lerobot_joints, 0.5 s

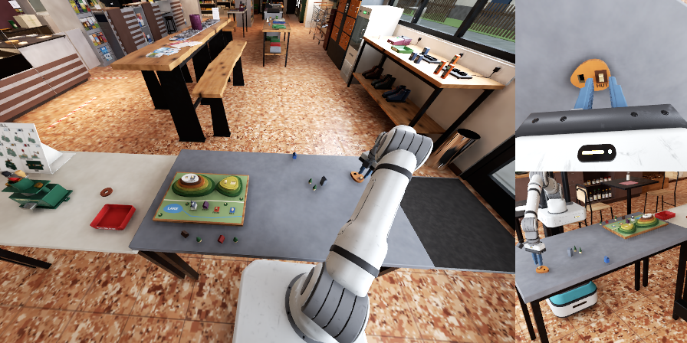R joints 31 61 63 0 56 29, 660 -358 48, 1 0 -100, -87 -50 0, 24. Torso joints 556. Base. Camera 3 157 746, 67 6 -74, 9 -100 0
{"j1.pos": 30.8, "j2.pos": 61.0, "j3.pos": 63.0, "j4.pos": 0.1, "j5.pos": 55.6, "j6.pos": 29.1, "grip.pos": 22, "t1.pos": 555.8, "forward.pos": 0.0, "left.pos": 0.0, "turn_left.pos": 0.0}

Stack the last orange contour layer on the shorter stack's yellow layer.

{"j1.pos": 30.9, "j2.pos": 61.9, "j3.pos": 63.2, "j4.pos": 0.0, "j5.pos": 54.4, "j6.pos": 27.5, "grip.pos": 22, "t1.pos": 555.8, "forward.pos": 0.2, "left.pos": 0.0, "turn_left.pos": 0.0}
